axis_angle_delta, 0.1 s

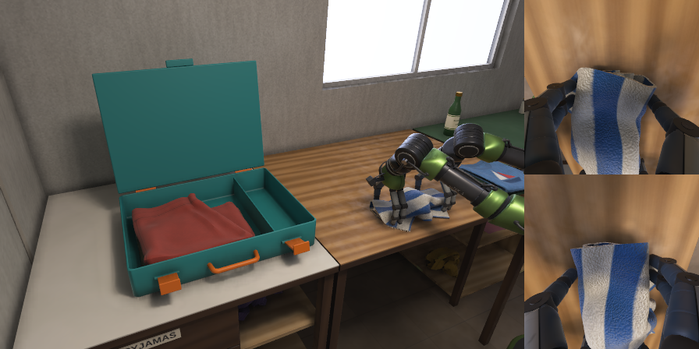R 562 110 23, -1 0 -100, -97 25 1, 97, tips 0 -58 146, 12 56 147, -12 57 147. L 621 280 24, -1 0 -100, 89 -45 -1, 97, tips 0 57 146, 12 -57 147, -12 -57 147. Base. Camera 183 1156 620, 67 -58 -46, -65 -76 -1

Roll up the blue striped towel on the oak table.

right position: 0.0 0.1 0.0; gripper: 9.6; thumb: 0.0 0.0 0.0; index: 0.0 0.0 0.0; middle: 0.0 0.0 0.0
left position: -0.1 -0.1 0.0; rotation: 0.06 0.20 -0.98 0.8; gripper: 9.6; thumb: 0.0 0.0 0.0; index: 0.0 0.0 0.0; middle: 0.0 0.0 0.0
base: 0.0 0.0 0.0
